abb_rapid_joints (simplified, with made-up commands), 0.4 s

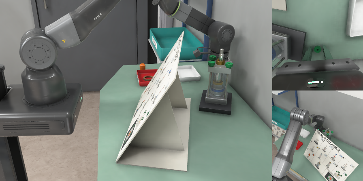R joints -17 65 54 0 61 15, 713 126 15, 0 0 -100, -3 100 0, 36. Torso joints 502. Base. Camera 373 -956 531, 1 90 -44, 100 -2 -2
MoveAbsJ [-16.6,65.2,53.8,0.0,60.9,15.1], v10, fine, tool0;
g_MoveTo 36.4;
Set_torso [502.2];
Set_base [0.0,0.0,0.0];

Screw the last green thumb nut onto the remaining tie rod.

MoveAbsJ [-16.6,65.2,53.8,0.0,61.0,15.1], v10, fine, tool0;
g_MoveTo 0.4;
Set_base [0.1,0.1,0.0];
